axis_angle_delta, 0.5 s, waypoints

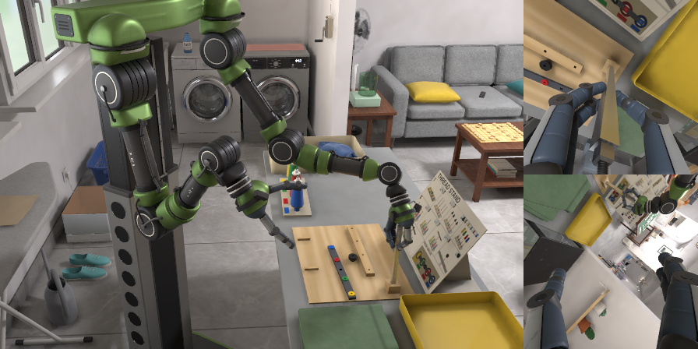R 541 -169 1292, 62 61 -50, -20 73 65, 126, tips 0 -75 146, 12 74 147, -12 74 147. L 697 273 992, 0 0 -100, 86 -51 0, 4, tips 0 10 145, 12 -15 147, -12 -8 145. Base. Camera 1007 -1124 1932, -45 77 -45, 87 50 0

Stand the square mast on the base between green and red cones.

right position: -0.1 0.0 0.0; index: 0.0 0.0 0.0; middle: 0.0 0.0 0.0
left position: -6.2 5.7 5.8; rotation: 0.03 0.01 1.00 9.5; gripper: 0.0; thumb: 0.0 -0.6 -0.2; index: 0.0 0.9 -0.3; middle: 0.0 0.0 0.0
base: 0.0 0.0 0.0
